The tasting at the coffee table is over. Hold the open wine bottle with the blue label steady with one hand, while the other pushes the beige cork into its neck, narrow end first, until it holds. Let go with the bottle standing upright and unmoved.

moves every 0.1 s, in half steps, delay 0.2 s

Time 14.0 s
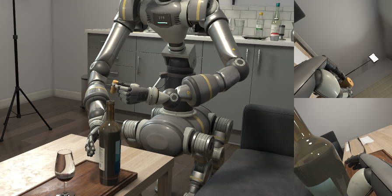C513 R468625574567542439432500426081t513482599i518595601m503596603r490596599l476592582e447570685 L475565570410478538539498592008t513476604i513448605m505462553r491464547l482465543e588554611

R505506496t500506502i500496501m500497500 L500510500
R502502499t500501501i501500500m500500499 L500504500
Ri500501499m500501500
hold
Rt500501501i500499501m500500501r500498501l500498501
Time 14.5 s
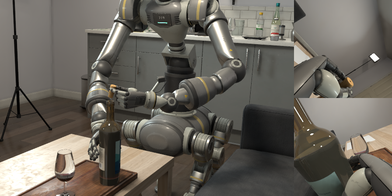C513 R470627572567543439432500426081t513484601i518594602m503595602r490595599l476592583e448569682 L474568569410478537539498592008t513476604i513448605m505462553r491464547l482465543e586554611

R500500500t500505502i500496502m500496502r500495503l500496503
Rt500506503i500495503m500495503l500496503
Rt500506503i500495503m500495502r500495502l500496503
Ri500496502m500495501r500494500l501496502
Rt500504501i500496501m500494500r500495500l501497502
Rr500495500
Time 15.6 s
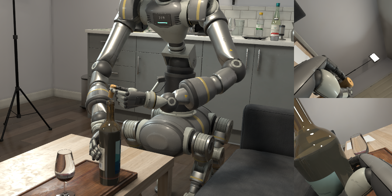C513 R470627572567543439432500426075t513494604i518582605m503581605r490581602l477584588e449570682 L474568569410478537539498592008t513476604i513448605m505462553r491464547l482465543e586554611

Rt500507501i500496501m500499500r500499500l500494502
Rt500514502i500493501m500499500l500495502
Rt500517502i500492500m500497500r500499500
hold
hold
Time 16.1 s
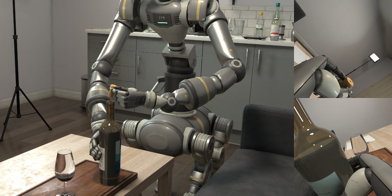C513 R470627572567543439432500426073t513495604i518580605m503580605r490579602l477577591e449570682 L474568569410478537539498592008t513476604i513448605m505462553r491464547l482465543e586554611

Ri500492501
Rm500496500r500497500
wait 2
L498508501
L496516502
L496516502
L500510500
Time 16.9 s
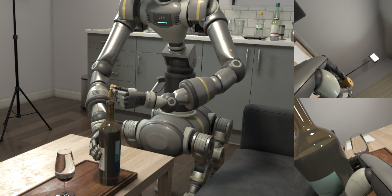C513 R470627572566543439432500426072t513496604i518581605m503580605r490579602l477576591e449570682 L474569570410478538539498592008t513476604i513448605m505462553r491464547l482465543e585555611

L502506499497500499500
L502506499497500497500
L500504500497500493500
L500502500495500487500
L498500501493500483500
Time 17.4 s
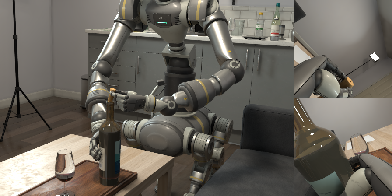C513 R470627572566543439432500426072t513496604i518581605m503580605r490579602l477576591e449570682 L474572570409480538539498592008t513476604i513448605m505462553r491464547l482465543e585555611

L496502502492500480500
L494504502492500480500
L494506502492500481500
L494506502493500483500t500487496
L496508502495500487500
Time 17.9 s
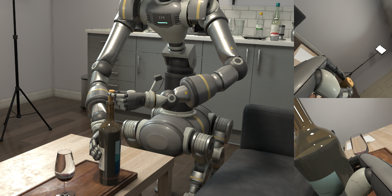C513 R470627572566543439432500426072t513496604i518581605m503580605r490579602l477576591e449569682 L473573570408498538538498592008t514476604i513448605m505462553r491464547l482465543e588551609

hold
hold
hold
Lt500494498i501506498
L500500500t499500500i500501500
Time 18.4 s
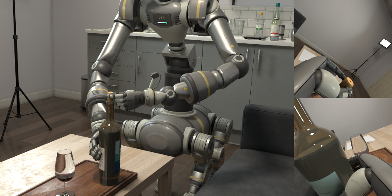C513 R470627572566543439432500426072t513496604i518581605m503580605r490579602l477576591e448570682 L472574570408506538538498592008t513476604i513448605m505462553r491464547l482465543e588550608

Lt500501500i500499500
hold
Lt500501500i500499500
Li500499500
Lt500505500i500495500
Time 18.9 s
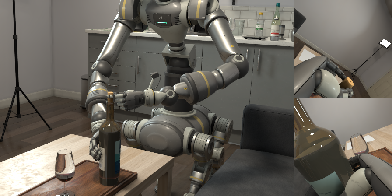C513 R470627572567543439432500426072t513496604i518581605m503580605r490579602l477576591e448570682 L472574570408506538538498592011t513478605i513446606m505462553r491464547l482465543e588550608

Lt500508500i500491500m500500502r500502502l500501501
Lt500509500i500490500m500502506r500502505l500502504
Lt500506500m500501507r500501504l500501503
Lm500501506r500500503l501501505
Lt500501500m500500504r500500502
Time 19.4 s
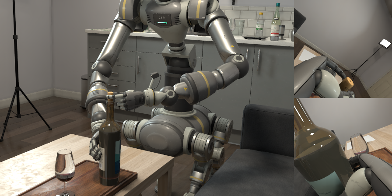C513 R470627572566543439432500426072t513496604i518581605m503580605r490579602l477576591e449570682 L472574570408506538538498592023t513486605i513436606m505463556r491466550l482466545e588550608

Lm500500503l501501503
Rt500514501i499491501 Lr500500502
Ll500500501
Lr500500502l500500501
L500490500
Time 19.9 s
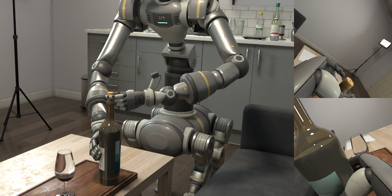C513 R470627572566543439432500426072t513496604i517581605m503580605r490579602l477576591e449570682 L472574570408506538538498592026t513487605i513435606m505463562r491466554l482467549e588550608

L500472500
L500452500
L500436500
L489432505500500504500
L470442510500500506500
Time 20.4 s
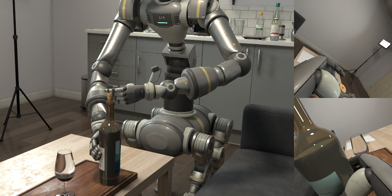C513 R470627572566543439432500426072t513496604i517580605m503580605r489579602l477576591e449570682 L472565570408506538538498592026t513487605i513435606m505463562r491466555l482467550e591546606

L449464519500500506500
L436484522500500506500
L434500523
L441504520502500504500
L457510516
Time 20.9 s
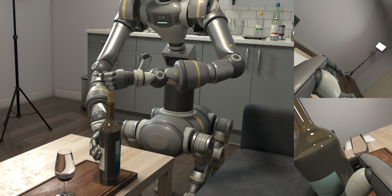C513 R470627572567543439432500426072t513496604i517580605m503580605r489579602l477576591e449570682 L459556575408501539539500592026t513487605i513435606m505463562r491466555l482467550e581550606

L476518510
L491524504502498504500
L498530501501500508500
L498530501503500512500
L500538500505500511500
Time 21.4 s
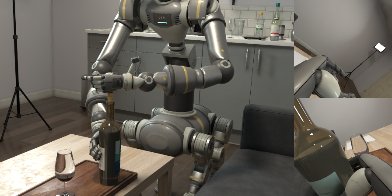C513 R470627572566543439432500426072t513496604i517580605m503580605r489579602l477576591e449569682 L453560577408497538538501592026t513487605i513435606m505463562r491466555l482467550e574556610

L502544499508500510500
hold
L501536497507500501500
L501518497505500496500
L501500497505500496500
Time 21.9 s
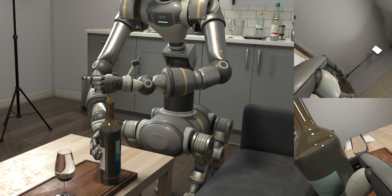C513 R470627573567543439432500426072t513496604i517581605m503580605r489579602l477576591e449569682 L452560577408497538538503592026t513487605i513435606m505463562r491466555l482467550e573556610

L502484499503500503500
Rt498515502i500493501m500498500 L500478500502502506500
L500484500
hold
hold
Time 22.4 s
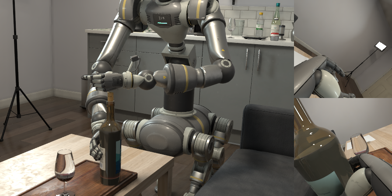C513 R470627572567543439432500426072t513494604i517579605m503579605r490577602l477576591e448570683 L453558577408501538538500592026t513487605i513435606m505463562r491466555l482467550e575554608

hold
R500500500
hold
hold
hold
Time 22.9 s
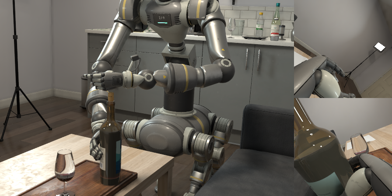C513 R470627573567543439432500426072t512494604i517579606m503579605r489577602l477576591e449570683 L453558577408500538538500592026t513487605i513435606m505463562r491466555l482467550e575554608

Rt500514501i500495500m500499500 L500486500
R497500497t500506501i500498500r500499500 L504470498t500503500i500496500
Rt500499500i500501500m500501500r500501500 L520458496t500507500i500492500
Rl500501500 L538460498t500510500i500490500
Ri500501500 L556468499t500512500i500489500
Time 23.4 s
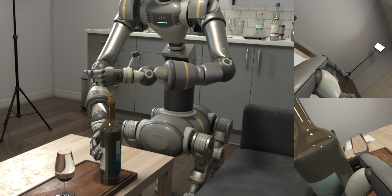C513 R470627572567543439432500426074t512493603i517580605m503579605r489577602l477576591e448570682 L454552577408500538538500592030t513490605i513431606m505463562r491466555l482467550e577552607

R497498503t500500501i500501500m500502500r500502500l500502499 L565484500i500492500
R487488512t500499500i500502500m500503500r500503500l500502499 L566492499
R475476523t501496499i500506500m500507500r500507500l500506498 L566492499
R462462535t501494497i500509498m500510499r500510500l499511495 L569492500
R455450544t501492496i500511496m500512497r500513497l499515492 L569492500
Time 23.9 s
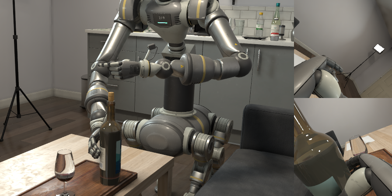C513 R467624575566543439432500427080t512490603i517583605m503583605r489582602l477577591e446571687 L471547577408500538538500592048t513502605i513419606m505463562r491466555l482467550e594546607

R453442545t500491495i500511494m500512495r500514495l500512493 L566494499
R455440542t498490494i500513492m500512493r500513493l500511492 L565494500
R462444535r500510494 L560496499
R469452530t499496498i500507495m500505497 L551496499
R478464520t501499499r500502499l500504496 L537496500501500502500
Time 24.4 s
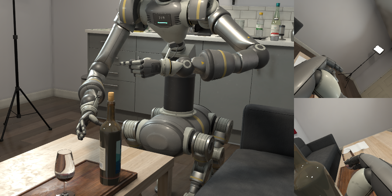C513 R455609586566543439432500427081t511477597i517599599m503601598r489601595l476595580e442574706 L489545577408500538538500592048t513502605i513419606m505463562r491466555l482467550e610538611

R484474513 L526498500
R492488507 L513500499
L504500498
hold
hold
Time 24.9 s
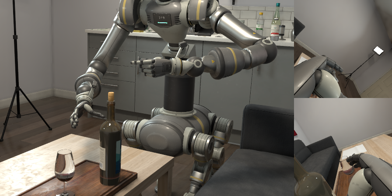C513 R451603589566543439432500426081t512477596i517603596m503603597r489603594l477597579e439573710 L495544577408499538538500592048t513502605i513419606m505463562r491466555l482467550e615535612

hold
hold
L500500500
hold
hold
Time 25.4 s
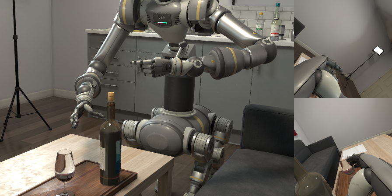C513 R451603589567543439432500426081t512477596i517603596m503603597r489603594l477597579e439573710 L495544577408499538538500592048t513502605i513419606m505463562r491466555l482467550e615535612

hold
hold
hold
hold
hold
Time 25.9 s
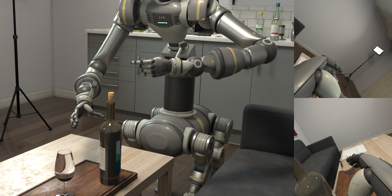C513 R451603589567543439432500426081t512477596i517603596m503603597r489603594l477597579e439573710 L495544577408499538538500592048t513502605i513419606m505463562r491466555l482467550e615535612

done
